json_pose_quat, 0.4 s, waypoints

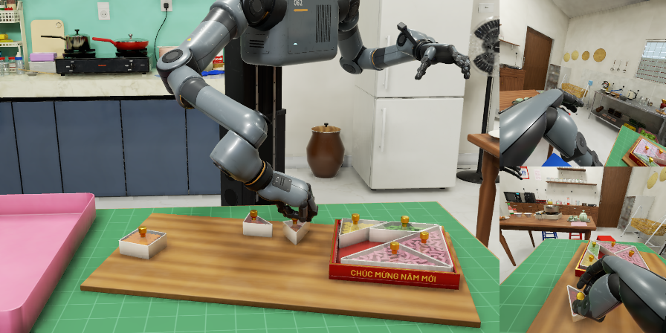R 440 -431 70, -28 47 -84, 86 52 0, 20, tips 17 29 124, 25 65 125, 6 64 125, -13 40 67. L 455 155 325, 37 -75 -55, -93 -26 -27, 96, tips 17 13 122, 29 -106 123, 6 -107 125, -18 -107 121. Base. Camera 1196 -1323 512, -68 68 -28, 71 71 -1
{"right": {"position": [0.440, -0.431, 0.070], "rotation": [0.247, -0.472, -0.835, -0.140], "gripper": 0.020, "thumb": [0.017, 0.029, 0.124], "index": [0.025, 0.065, 0.125], "middle": [0.006, 0.064, 0.125], "ring": [-0.013, 0.040, 0.067]}, "left": {"position": [0.455, 0.155, 0.325], "rotation": [0.181, 0.661, -0.579, 0.441], "gripper": 0.096, "thumb": [0.017, 0.013, 0.122], "index": [0.029, -0.106, 0.123], "middle": [0.006, -0.107, 0.125], "ring": [-0.018, -0.107, 0.121]}, "base": [0.000, 0.000, 0.000]}

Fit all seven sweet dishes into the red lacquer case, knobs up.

{"right": {"position": [0.441, -0.431, 0.064], "rotation": [0.245, -0.472, -0.835, -0.140], "gripper": 0.007, "thumb": [0.017, 0.033, 0.124], "index": [0.025, 0.057, 0.125], "middle": [0.006, 0.056, 0.125]}}
